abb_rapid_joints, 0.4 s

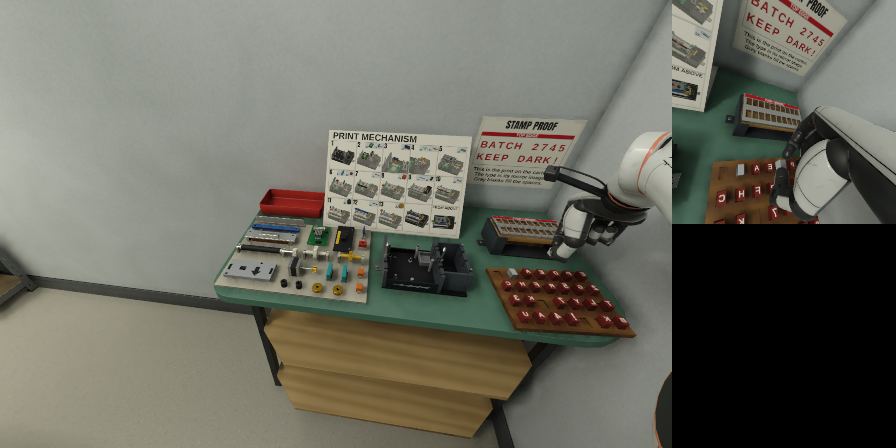R joints 21 0 98 -14 58 -15, 600 -176 110, -6 6 -100, 93 -37 -7, 6, tips 25 46 154, 25 86 156, 9 62 91, -14 58 82, -31 59 74. Torso joints 304. Base. Camera 24 180 535, 77 22 -60, 28 -96 0
MoveAbsJ [20.9,0.2,97.7,-14.1,57.6,-14.5], vmax, fine, tool0;
g_MoveTo 6.1;
Set_thumb [24.7,46.4,154.2];
Set_index [25.1,86.2,156.4];
Set_middle [9.2,61.5,91.2];
Set_ring [-14.1,57.8,81.6];
Set_little [-30.5,58.5,73.6];
Set_torso [303.7];
Set_base [0.0,0.0,0.0];

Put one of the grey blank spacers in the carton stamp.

MoveAbsJ [18.7,20.0,71.6,-18.5,71.1,-13.7], vmax, fine, tool0;
g_MoveTo 0.0;
Set_thumb [25.3,50.2,152.2];
Set_index [25.9,81.9,154.3];
Set_middle [9.2,63.5,89.2];
Set_ring [-14.1,59.8,79.5];
Set_little [-30.2,58.9,72.5];
